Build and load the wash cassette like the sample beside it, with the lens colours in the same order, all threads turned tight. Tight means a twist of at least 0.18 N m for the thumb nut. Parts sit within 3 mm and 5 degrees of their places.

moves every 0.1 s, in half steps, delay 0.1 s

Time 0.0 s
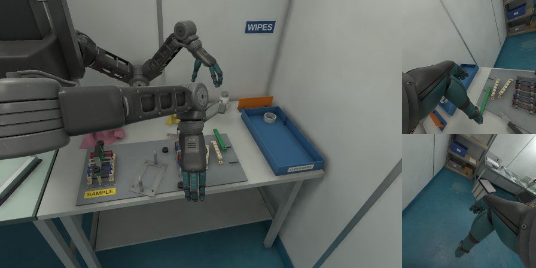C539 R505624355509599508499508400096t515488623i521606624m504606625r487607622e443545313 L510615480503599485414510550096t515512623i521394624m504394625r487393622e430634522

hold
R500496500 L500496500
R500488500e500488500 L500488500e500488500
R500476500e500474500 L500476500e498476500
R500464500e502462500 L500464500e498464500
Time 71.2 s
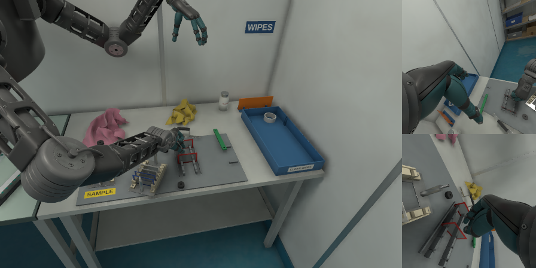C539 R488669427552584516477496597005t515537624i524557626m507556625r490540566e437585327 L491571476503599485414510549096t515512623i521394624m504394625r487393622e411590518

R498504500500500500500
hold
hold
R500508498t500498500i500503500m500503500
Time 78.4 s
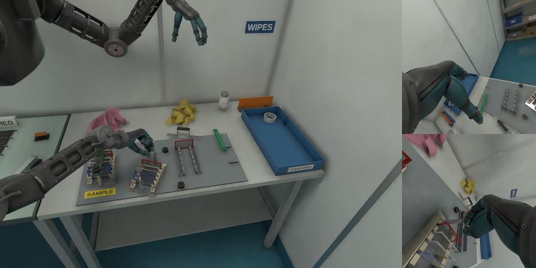C539 R456662419557582500515489598007t515535625i523557626m506557626r490542560e392603314 L491572476503599485414510549096t515512623i521394624m504394625r487393622e411590518

R565476573496472512500m500499500r500499504
R565490575496472514500r500499503
R565502577494472514500
R565514573494474512500
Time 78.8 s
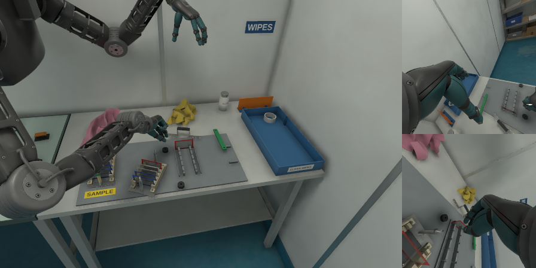C539 R470658435548587509496492600005t515537625i523557626m506557626r490540565e419598323 L491571476503599485414510549096t515512623i521394624m504394625r487393622e411590518

R561526567496474512500
R549534553496480510500e561478575
R535538538496486506500
R514540522498492504500
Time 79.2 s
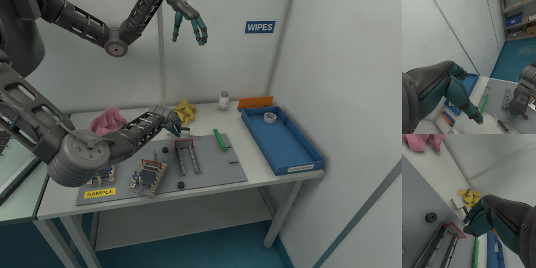C539 R483665448539591512480495598005t515537625i523557626m506557626r490540566e438592339 L491571476503599485414510549096t515512623i521394624m504394625r487393622e411590518

R506532508
R502520500
R498508500
hold
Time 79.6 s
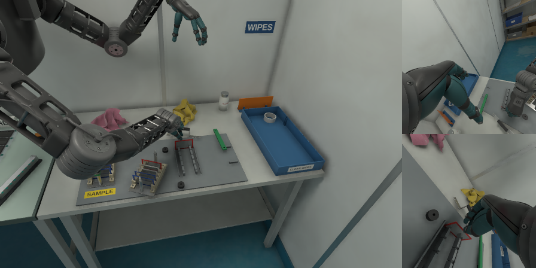C539 R484670450538592513478495597005t515537625i523557626m506557626r490540566e440592346 L491571476503599485414510549096t515512623i521394624m504394625r487393622e411590518

hold
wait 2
R502508500t500498500i500502500m500503500
R504518498
R502524498
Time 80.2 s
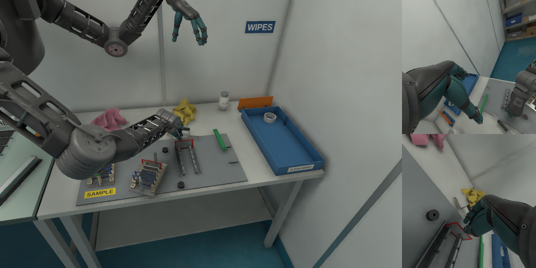C539 R484671449538592513478495597006t515536625i523557626m506557626r490540566e440593346 L491571476503599485414510549096t515512623i521394624m504394625r487393622e411590518

R500524500
R500518502
R500512500
R502506500
